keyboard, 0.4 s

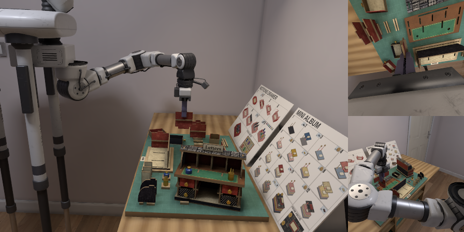R 55 329 1121, 1 100 4, -2 4 -100, 3. Base. Camera 506, 1 29 96, 100 -3 0

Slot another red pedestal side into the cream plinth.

> a63 r28 s58 i2 x3
